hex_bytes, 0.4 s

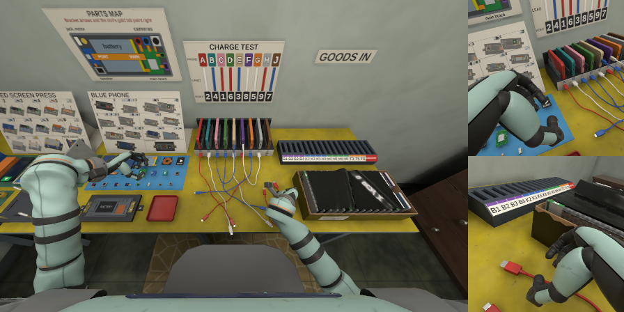R 202 604 288, -15 82 55, 96 0 26, 18, tips 14 17 91, 14 58 92, 5 37 63. L -285 430 280, 57 82 3, 5 0 -100, 14, tips 14 -21 91, 14 -58 91, 6 -37 62. Base. Head 0 49. Camera 1443, 0 79 62, 100 0 0

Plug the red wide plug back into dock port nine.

80880383D7F3813810E4E8018457F68057C77E7800800800800800800800800800D1C800800800800800800800800800800800800800800
